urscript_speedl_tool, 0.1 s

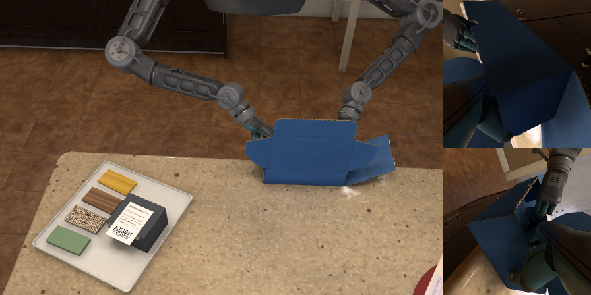R 107 1106 965, -3 79 -61, 100 0 -4, 16, tips 16 38 123, 23 70 125, 7 67 125, -10 43 56. L 334 1100 937, 23 47 -85, 97 -12 20, 0, tips 10 -39 123, 21 -51 124, 6 -51 125, -10 -43 56. Base. Camera 1150, -1 74 68, 100 2 0

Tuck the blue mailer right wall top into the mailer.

speedl(in_tool([0.006, 0.025, 0.008, -0.70, 0.04, 0.04]), a=5) # right
rq_move(254) # right
set_thumb([0.000, 0.000, 0.000]) # right
set_index([0.004, -0.011, -0.003]) # right
set_middle([-0.003, -0.014, -0.009]) # right
set_ring([0.000, 0.000, 0.000]) # right
speedl(in_tool([-0.001, -0.006, 0.000, 0.00, 0.00, 0.00]), a=5) # left
rq_move(255) # left
set_thumb([0.000, 0.000, 0.000]) # left
set_index([0.000, 0.000, 0.000]) # left
set_middle([0.000, 0.000, 0.000]) # left
set_ring([0.000, 0.000, 0.000]) # left
set_base([0.000, 0.000, 0.00])
